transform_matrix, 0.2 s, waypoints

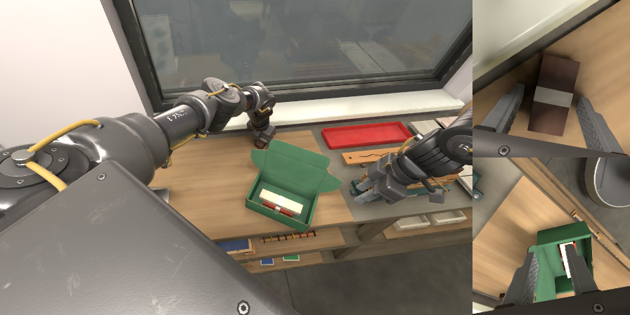R 551 -41 215, -5 25 -97, -98 -20 0, 34. L 701 361 29, 26 0 -97, 0 -100 0, 64. Base. Head 38 52. Camera 109 47 743, 49 38 -78, 61 -79 0
right matrix: 0.198 -0.979 -0.054 0.551 -0.945 -0.205 0.255 -0.041 -0.260 0.001 -0.966 0.215; gripper: 0.034
left matrix: 0.966 0.004 0.258 0.701 0.004 -1.000 0.001 0.361 0.258 0.000 -0.966 0.029; gripper: 0.064
base: 0.000 0.000 0.000
head: 0.661 0.901

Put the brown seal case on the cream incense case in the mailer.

right matrix: 0.194 -0.980 -0.053 0.551 -0.946 -0.201 0.256 -0.041 -0.262 0.001 -0.965 0.215
left matrix: 0.963 0.006 0.268 0.702 0.005 -1.000 0.006 0.360 0.268 -0.004 -0.963 0.029; gripper: 0.024
